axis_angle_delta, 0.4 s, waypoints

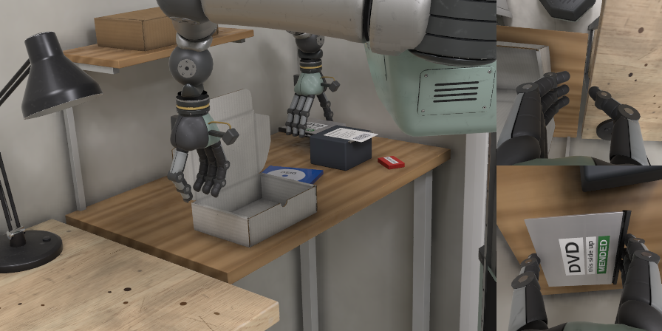R 173 -876 60, 0 0 -100, 69 72 0, 126, tips 0 -73 146, 23 73 147, 0 73 147, -23 73 147. L 433 -193 140, 4 -2 -100, 65 76 1, 30, tips 0 24 145, 23 -23 146, 0 -24 147, -23 -23 147. Base. Camera 300 1105 616, 3 -95 -32, -100 -1 -6

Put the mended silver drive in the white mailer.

right position: 0.0 1.5 4.6; rotation: -0.80 -0.56 -0.23 0.1; gripper: 11.3; thumb: 0.0 2.3 0.6; index: 0.0 -1.1 0.4; middle: 0.0 -1.1 0.4; ring: 0.0 -1.2 0.4
left position: 0.0 0.1 0.0; thumb: 0.0 0.0 0.0; index: 0.0 0.0 0.0; middle: 0.0 0.0 0.0; ring: 0.0 0.0 0.0
base: 0.0 0.0 0.0
